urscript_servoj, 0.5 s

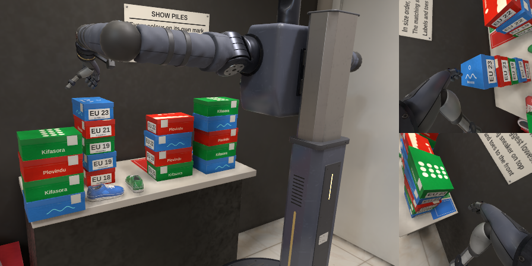R joints 75 82 -64 136 77 -67 22, 424 -267 366, 7 -11 -99, 85 53 0, 96, tips 15 -25 116, 21 118 116, 4 120 117, -12 119 113, -27 112 96. L joints 55 95 -51 102 96 -46 -56, 515 528 383, 42 41 -81, -65 76 5, 96, tips 15 25 115, 21 -119 116, 4 -119 117, -13 -120 114, -28 -113 95. Torso joints 656. Base. Camera -664 855 508, 78 -57 -23, -58 -81 4
servoj([1.3091, 1.4319, -1.1130, 2.3697, 1.3401, -1.1743, 0.3798]) # right
rq_move(0) # right
set_thumb([0.015, -0.025, 0.116]) # right
set_index([0.021, 0.118, 0.116]) # right
set_middle([0.004, 0.120, 0.117]) # right
set_ring([-0.012, 0.119, 0.113]) # right
set_little([-0.027, 0.112, 0.096]) # right
servoj([0.9581, 1.6607, -0.8884, 1.7727, 1.6757, -0.8002, -0.9737]) # left
rq_move(0) # left
set_thumb([0.015, 0.025, 0.115]) # left
set_index([0.021, -0.119, 0.116]) # left
set_middle([0.004, -0.119, 0.117]) # left
set_ring([-0.013, -0.120, 0.114]) # left
set_little([-0.028, -0.113, 0.095]) # left
set_torso([0.656])
set_base([0.000, 0.000, 0.0000])

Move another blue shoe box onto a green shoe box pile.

servoj([1.3089, 1.4320, -1.1132, 2.3689, 1.3407, -1.1740, 0.3790]) # right
set_index([0.021, 0.119, 0.116]) # right
set_little([-0.028, 0.114, 0.094]) # right
servoj([1.0099, 1.3920, -0.8189, 1.5402, 1.8308, -1.0459, -1.4487]) # left
set_index([0.021, -0.119, 0.115]) # left
set_little([-0.028, -0.116, 0.093]) # left
set_base([0.000, 0.000, 0.0001])
